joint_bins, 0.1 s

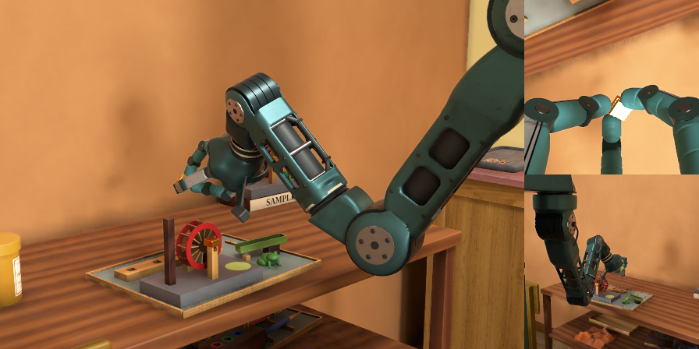R joints -37 25 114 -33 -112 -30, 567 248 146, 83 32 -45, 10 71 70, 13, tips 0 -10 148, 16 9 152, -14 8 151. Torso joints 501. Camera -563 690 412, 87 -44 -21, -45 -89 0

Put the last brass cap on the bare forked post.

124 129 127 118 128 115 0 128 128 128 128 128 128 128 128 128 128
